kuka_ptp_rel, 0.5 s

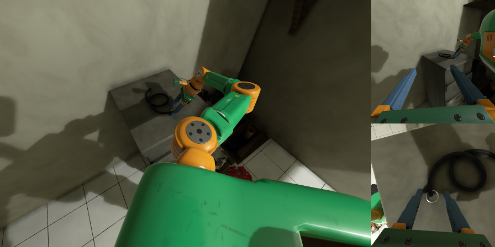R joints 102 129 -110 81 -61 63 -75, 222 -511 21, 56 16 -81, 28 -96 0, 48. L joints -13 46 27 118 133 -77 118, 316 105 209, 22 -97 -8, -98 -22 2, 80. Torso joints 820. Camera 88 -105 495, 9 -57 -82, -98 -18 1

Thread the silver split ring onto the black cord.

R: PTP_REL {A1 1.81, A2 -2.27, A3 -1.88, A4 -4.54, A5 1.44, A6 2.95, A7 -5.87}
L: PTP_REL {A1 -0.10, A2 0.00, A3 0.02, A4 0.22, A5 -0.05, A6 0.12, A7 0.08}
